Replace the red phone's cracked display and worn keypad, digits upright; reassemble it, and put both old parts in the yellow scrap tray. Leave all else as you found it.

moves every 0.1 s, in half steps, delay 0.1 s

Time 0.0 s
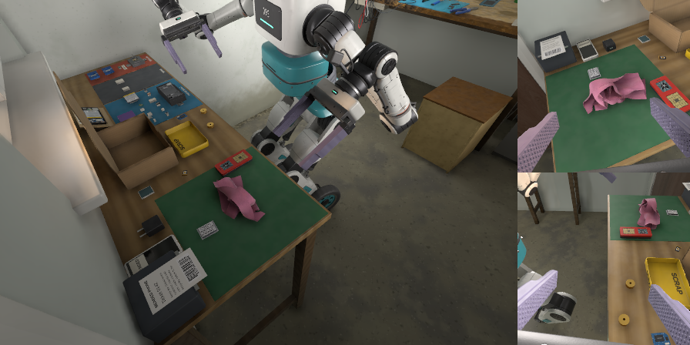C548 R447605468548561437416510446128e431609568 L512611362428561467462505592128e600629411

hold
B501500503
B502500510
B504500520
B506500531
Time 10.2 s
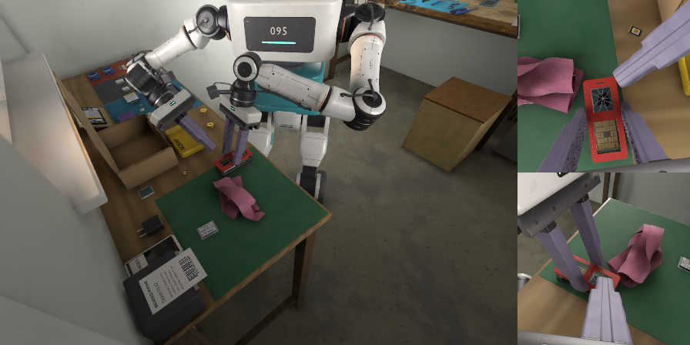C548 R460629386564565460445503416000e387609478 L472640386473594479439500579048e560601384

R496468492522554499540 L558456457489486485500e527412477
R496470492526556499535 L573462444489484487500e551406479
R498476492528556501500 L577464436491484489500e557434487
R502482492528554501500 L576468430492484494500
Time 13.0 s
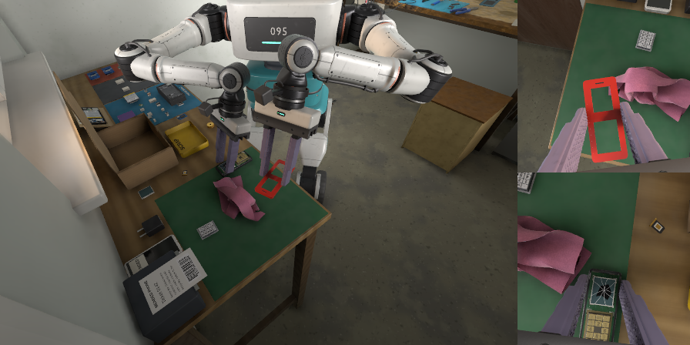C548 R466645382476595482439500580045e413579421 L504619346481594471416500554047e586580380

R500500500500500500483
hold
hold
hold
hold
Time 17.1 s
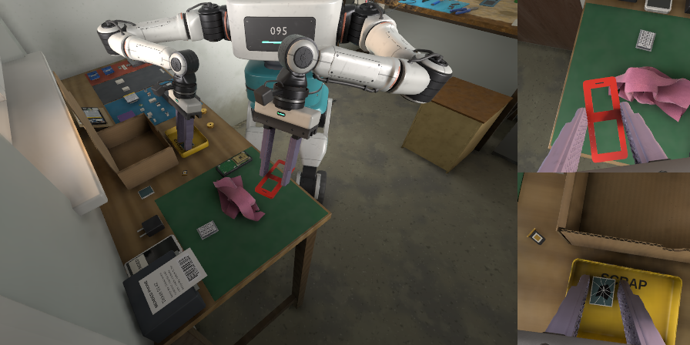C548 R430645410476595482439500579040e383577464 L504619346481594471416500554047e586580380

R510438470506488502500
R513434447508484504500
R514436425508484504500
R507450408506488504500e534472432
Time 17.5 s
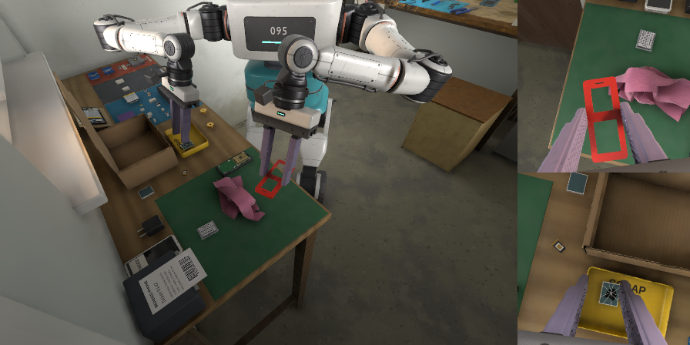C548 R432630401476596484432495573043e388571453 L504619346481594471416500554047e586580380

R495468400504490504500e533480440
R479490399500494504500e528490453
R465512400494498504500 L500500500502500500500
R451534409490504505500
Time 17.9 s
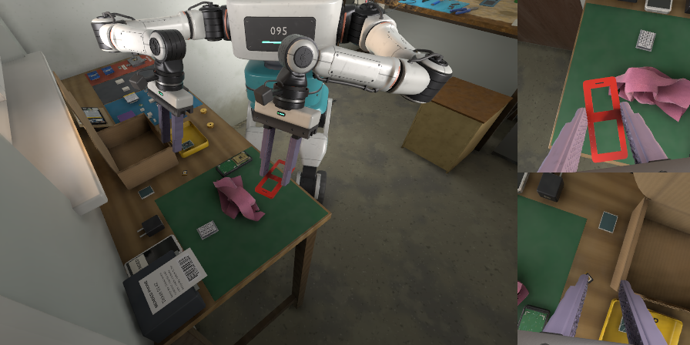C548 R431624382475596485428491569043e393568443 L504619346481594471416500554047e586580380

R438550423488510505500
R431560440484514505500
R430562458482516507500
R441552475482516507500
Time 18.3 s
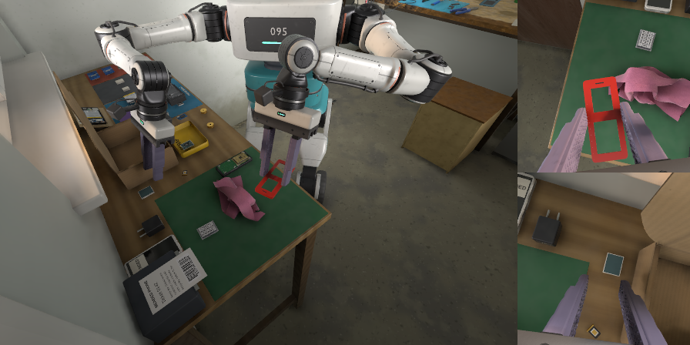C548 R416635364470593479434495575043e394574440 L504619345481594471416500554047e586580379

R459536488486514503500
R478518497492508502500
R492506500
hold
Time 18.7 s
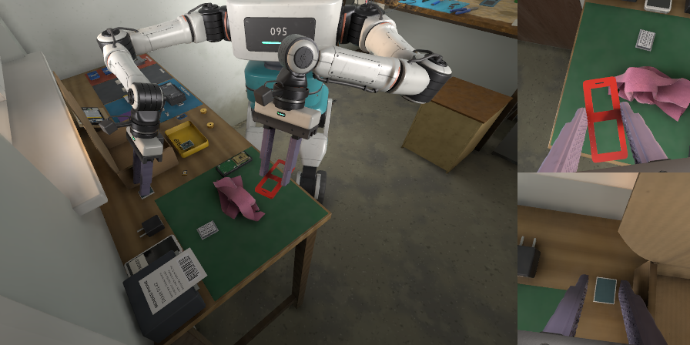C548 R409641361466590474440500580043e393577442 L504619346481594472416500554047e586580379

hold
R496512504500498502500
R492524506
R494528504
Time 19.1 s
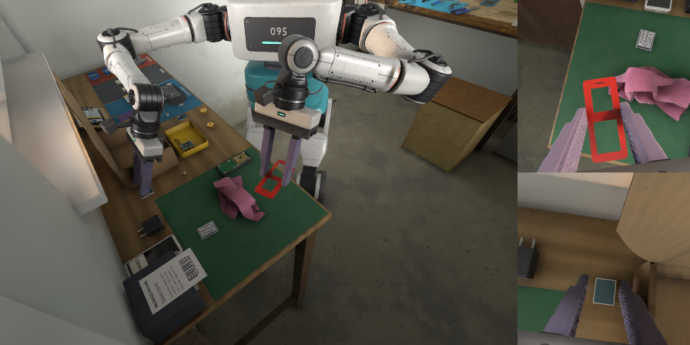C548 R409642361465590474440500580043e393577443 L504619346481594472416500554047e586580379

R500522500
R500512500
hold
R500502500
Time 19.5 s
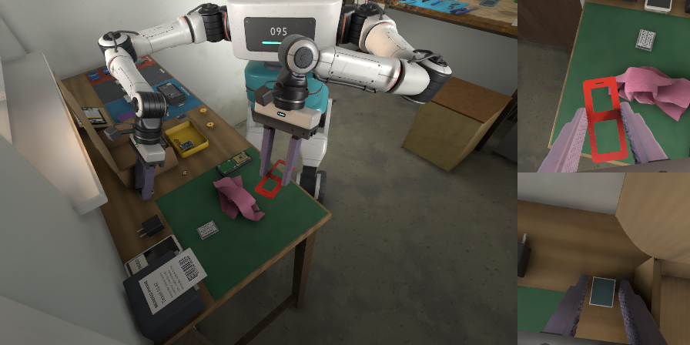C548 R408647362465590474440500580043e392579443 L504619346481594472416500554047e586580379

R502500500500500500485
hold
R500500500
hold
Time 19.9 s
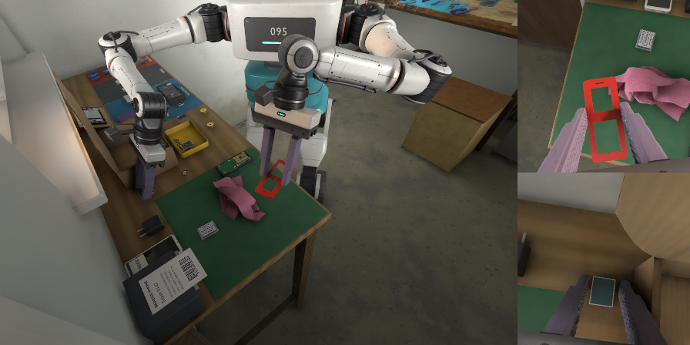C548 R408647362465590474440500580031e392579443 L504619346481594472416500554047e586580379

hold
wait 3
R500488500
R502474500
R514458505e502476498
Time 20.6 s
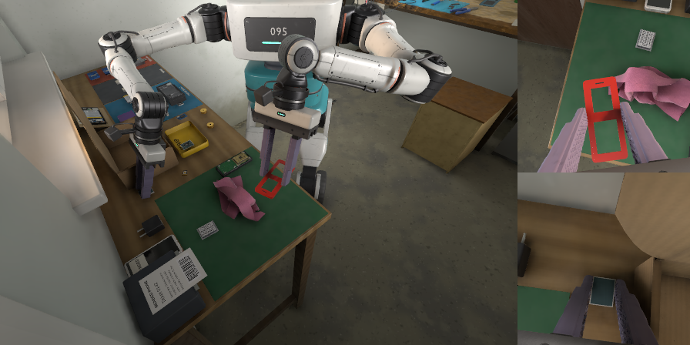C548 R408646362465590474440500580031e392579443 L504619346481594472416500554047e586580379

R530448510
R557450519
R579462528
R588472533
